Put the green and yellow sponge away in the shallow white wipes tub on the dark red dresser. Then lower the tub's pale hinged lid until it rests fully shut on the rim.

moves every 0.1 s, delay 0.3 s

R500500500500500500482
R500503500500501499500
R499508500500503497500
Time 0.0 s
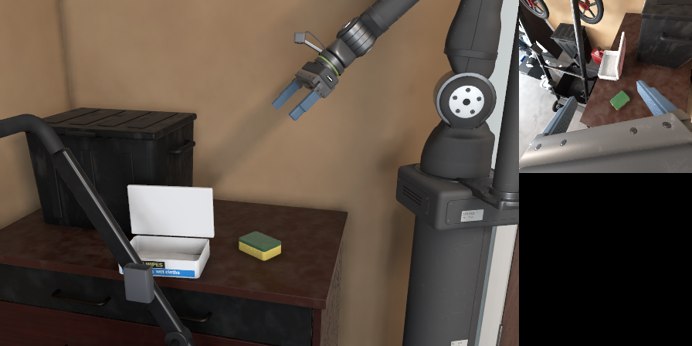C518 R512556526430569481471497596110

R497519500500507494500
R495529500501511491500
R494537501501515489500
R494541501501517489500
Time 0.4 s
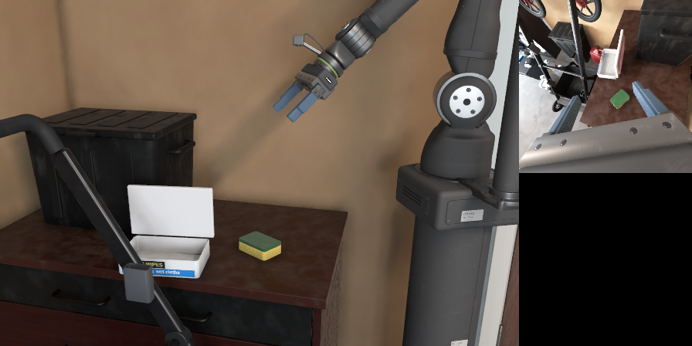C518 R512558526431570483474498597092

R493542501501517490500
R494544501501518491500
R494544501501518492500
R492547501501519493500
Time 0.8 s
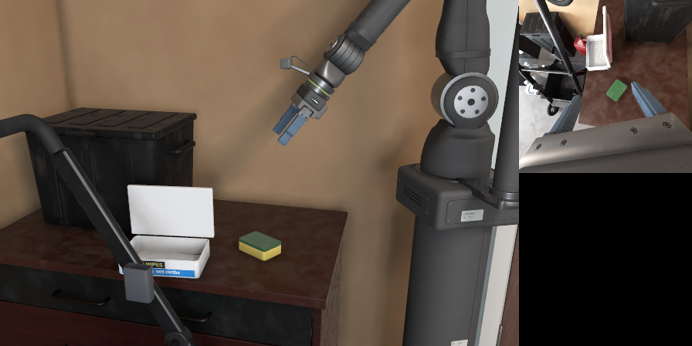C518 R509573526440580498495499600092

R492547501501519495500
R492548502501520497500
R492550502501520498500
R492551503500520498500
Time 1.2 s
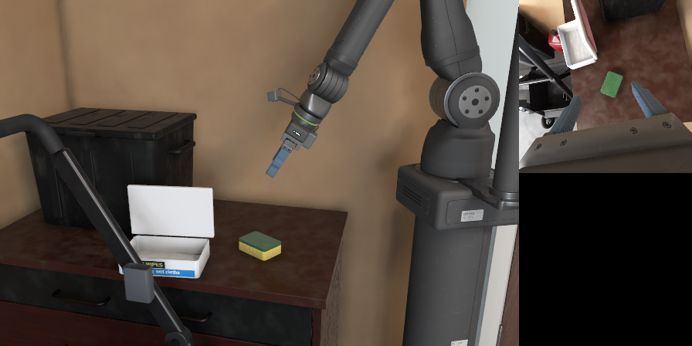C518 R506592526451586513521497598092

R491550504500520499500
R491549505500519500500
R493542504500516501500
R495530504500512501500
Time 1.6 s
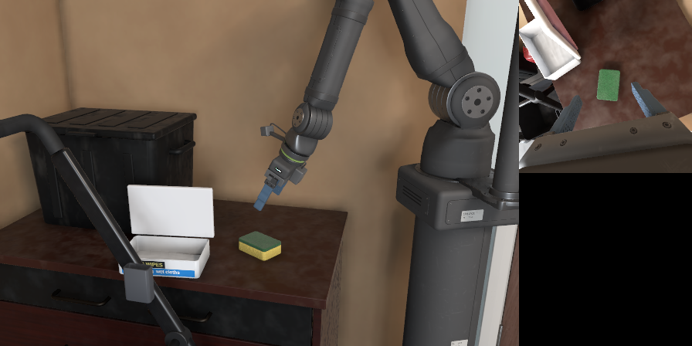C518 R503613527460588527547495588092

R498517502500507501500
R499507501
hold
hold
